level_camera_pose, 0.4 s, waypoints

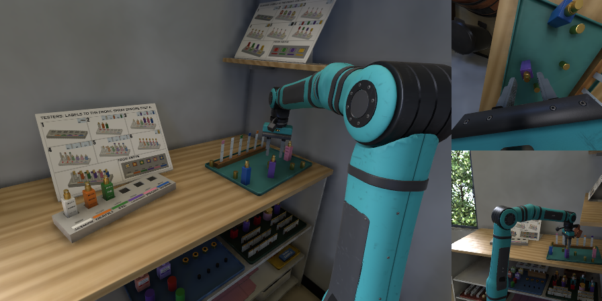R 218 372 889, 0 100 0, -96 0 27, 42. Camera 488, 2 38 92, 100 -5 0
R554593472500600500404500527042

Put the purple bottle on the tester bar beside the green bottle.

R554604472500600500404500526034
